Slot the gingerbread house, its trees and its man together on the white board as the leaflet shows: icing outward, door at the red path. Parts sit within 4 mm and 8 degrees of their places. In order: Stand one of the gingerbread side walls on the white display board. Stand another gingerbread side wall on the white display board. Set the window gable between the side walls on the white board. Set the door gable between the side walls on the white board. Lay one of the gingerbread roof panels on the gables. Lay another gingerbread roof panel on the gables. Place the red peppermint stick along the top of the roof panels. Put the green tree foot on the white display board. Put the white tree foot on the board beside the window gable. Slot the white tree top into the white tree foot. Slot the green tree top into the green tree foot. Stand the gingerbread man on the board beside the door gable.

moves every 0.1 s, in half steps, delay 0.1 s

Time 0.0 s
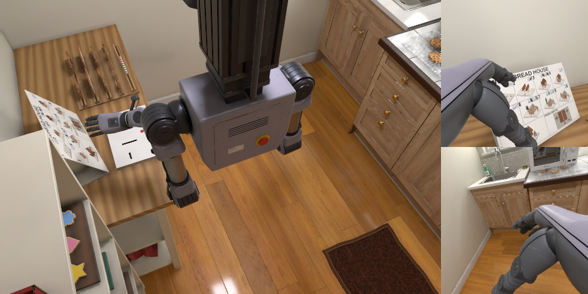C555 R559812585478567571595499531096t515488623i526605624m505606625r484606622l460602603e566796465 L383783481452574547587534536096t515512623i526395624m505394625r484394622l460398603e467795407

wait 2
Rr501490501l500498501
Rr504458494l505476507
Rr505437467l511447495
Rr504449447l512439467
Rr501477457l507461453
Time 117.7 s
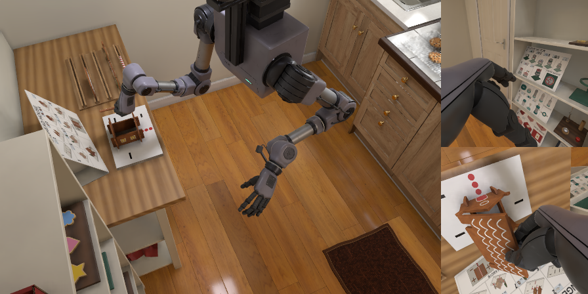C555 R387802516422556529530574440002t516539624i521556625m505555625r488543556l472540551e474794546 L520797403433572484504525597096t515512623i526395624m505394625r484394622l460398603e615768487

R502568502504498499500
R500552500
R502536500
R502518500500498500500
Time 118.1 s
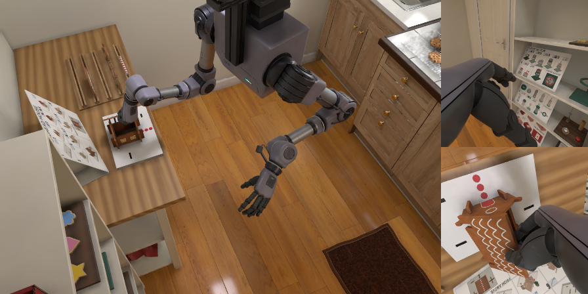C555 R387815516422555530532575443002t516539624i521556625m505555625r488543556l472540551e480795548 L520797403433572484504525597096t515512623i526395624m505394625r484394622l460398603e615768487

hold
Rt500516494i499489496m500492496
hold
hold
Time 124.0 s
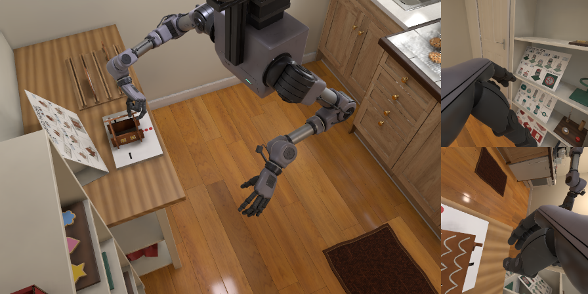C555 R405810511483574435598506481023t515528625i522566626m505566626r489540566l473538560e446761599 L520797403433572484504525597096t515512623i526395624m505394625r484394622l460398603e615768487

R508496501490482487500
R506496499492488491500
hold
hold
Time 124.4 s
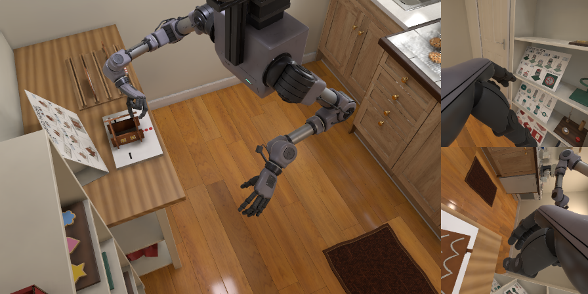C555 R406809511494570429599499490023t515528625i522566626m505566626r489540566l473538560e445763596 L520797403433572484504525597096t515512623i526395624m505394625r484394622l460398603e615768487

R500502500500500500500
hold
B500499500
B499497501
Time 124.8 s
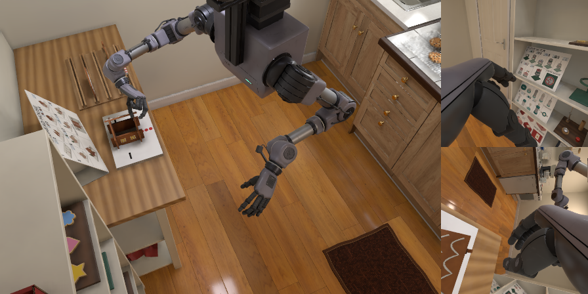C555 R407809511494570429599499490023t515528625i522566626m505566626r489540566l473538560e445763596 L520797403433572484504525597096t515512623i526395624m505394625r484394622l460398603e615768487

B497492503
B495487505
B493481508
B491476510
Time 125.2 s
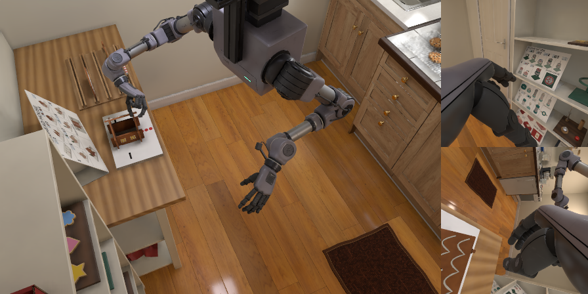C555 R405809514495570429600499491023t515528625i522566626m505566626r489540566l473538560e442763600 L520797408433572483503525597096t515512623i526395624m505394625r484394622l460398603e614768493

B489470512
B487466514
B486461516
B484457518
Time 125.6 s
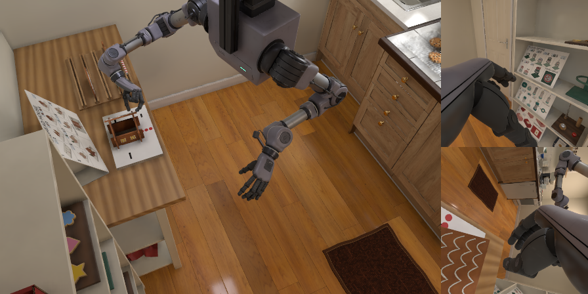C555 R400809524498571429600499496023t515528625i522566626m505566626r489540566l473538560e433764611 L519797423434572480499525597096t515512623i526395624m505394625r484394622l460398603e609768512

B483452520
B481449521
B480445523
B479442524
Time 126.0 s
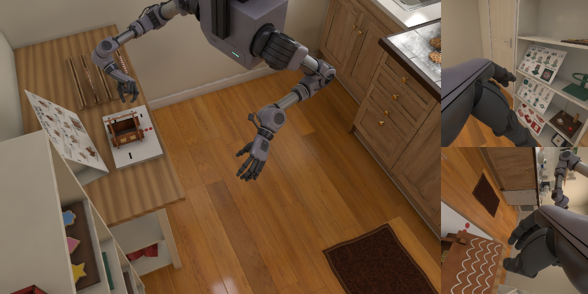C555 R392809536502570429600499501023t515528625i522566626m505566626r489540566l473538560e423764623 L517797442435572477494525597096t515512623i526395624m505394625r484394622l460398603e604768532

B478438525
B477436526
B477436527
B477435527
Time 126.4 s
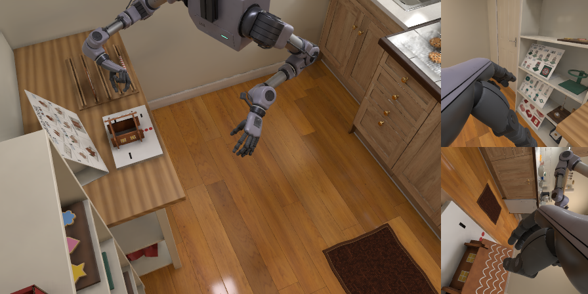C555 R381809553508571430600499509023t515528625i522566626m505566626r489540566l473538560e405764642 L513797469437572472486525596096t515512623i526395624m505394625r484394622l460398603e592768565

B476433528
B476433528
B476431528
B476431528
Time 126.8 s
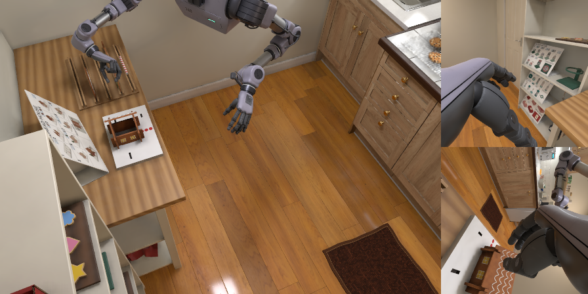C555 R365809572514570431598499519023t515528625i522566626m505566626r489540566l473538560e378764664 L505797501440572466477525594096t515512623i526395624m505394625r484394622l460398603e572768608

B476434527
B476435527
B478437526
B478438526
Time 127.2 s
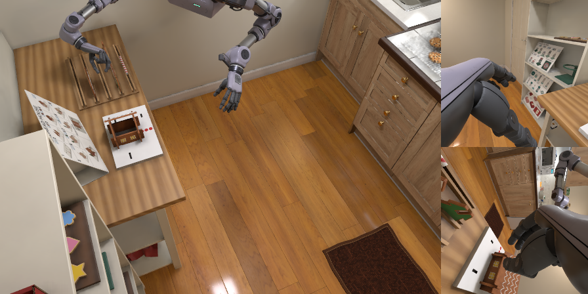C555 R351809587520570432596499527023t515528625i522566626m505566626r489540566l473538560e355764680 L496797527443572461469525592096t515512623i526395624m505394625r484394622l460398603e554768640

B479440525
B479443524
B480446522
B482450521
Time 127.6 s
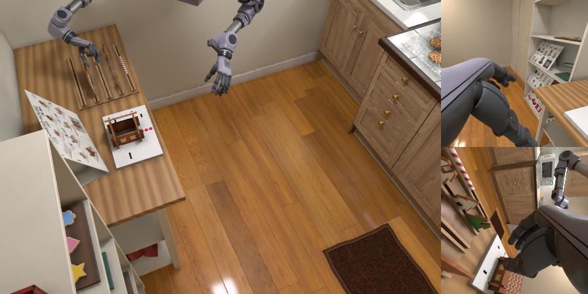C555 R338809597524570433594499533023t515528625i522566626m505566626r489540566l473538560e340764689 L487797548446572457463525589096t515512623i526395624m505394625r484394622l460398603e540768661

B484454519
B485460516
B486464515
B489469513
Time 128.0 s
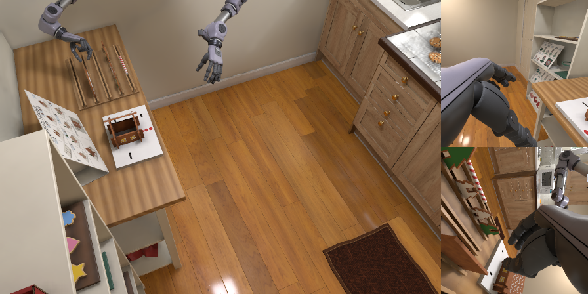C555 R326809607529571435592499539023t515528625i522566626m505566626r489540566l473538560e319763700 L477798567449572454458525587096t515512623i526395624m505394625r484394622l460398603e520768686

B491474511
B492479509
B494484507
B496489504
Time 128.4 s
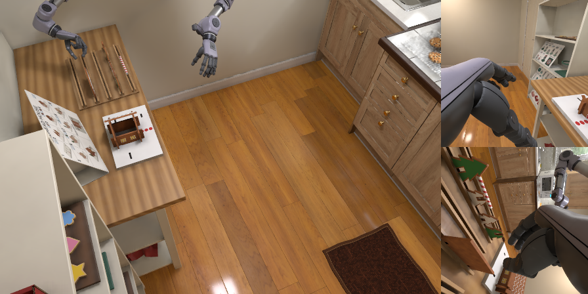C555 R320809611530571436591499541023t515528625i522566626m505566626r489540566l473538560e312763703 L472798574450572452455525586096t515512623i526395624m505394625r484394622l460398603e514768694

hold
hold
hold
hold
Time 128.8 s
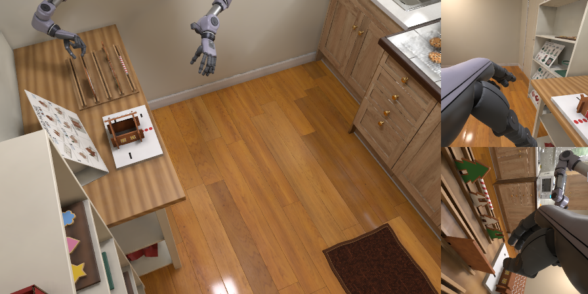C555 R319809611531570436591499542023t515528625i522566626m505566626r489540566l473538560e309763704 L472797575450572452455526586096t515512623i526395624m505394625r484394622l460398603e511768696

hold
hold
R502516502
R504534501
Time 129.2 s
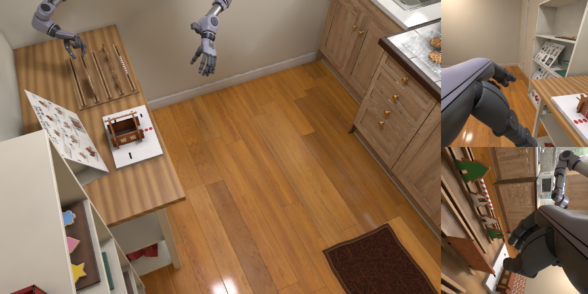C555 R319809611530570436591499542023t515528625i522566626m505566626r489540566l473538560e309763704 L471797575450572452455525586096t515512623i526395624m505394625r484394622l460398603e511768696

R508550501500500502500
R509554503
R507548503500502502500
R502534502
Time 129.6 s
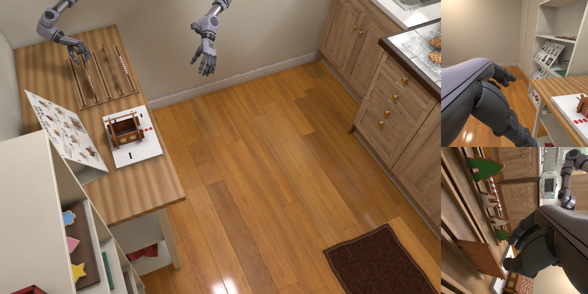C555 R321820612530571436591499542023t515528625i522566626m505566626r489540566l473538560e315770703 L472797575450572452455525586096t515512623i526395624m505394625r484394622l460398603e511768696

R502518500
hold
R500500500
hold
R500502500
